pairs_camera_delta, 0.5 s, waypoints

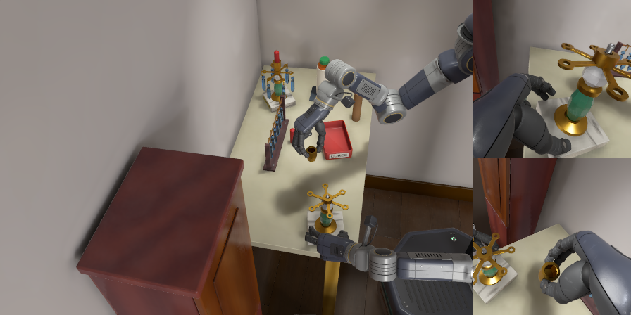R 223 -21 1334, 18 84 50, -95 28 -12, 24, tips 15 28 124, 23 67 125, 6 67 125, -10 43 56, -22 42 51. L 270 224 1342, 7 -13 99, 100 4 -7, 76, tips 15 -1 124, 24 -92 125, 6 -92 125, -10 -40 66, -22 -39 60. Base. Camera 1215, -11 -67 -73

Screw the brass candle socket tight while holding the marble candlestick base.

R: position x=+23 y=+70 z=-72 rotation rx=-2.1 ry=-14.6 rz=-15.0 grip=-15 thumb thumb_x=+2 thumb_y=+19 thumb_z=-6 index index_x=-1 index_y=-8 index_z=-2 middle middle_x=+0 middle_y=-10 middle_z=-4 ring ring_x=+0 ring_y=+0 ring_z=+0 little little_x=+1 little_y=-1 little_z=+1 | L: position x=+0 y=+0 z=+0 thumb thumb_x=+0 thumb_y=+0 thumb_z=+0 index index_x=+0 index_y=+0 index_z=+0 middle middle_x=+0 middle_y=+0 middle_z=+0 ring ring_x=+0 ring_y=+0 ring_z=+0 little little_x=+0 little_y=+0 little_z=+0 | base forward=+0 left=+0 turn_left=+0.0
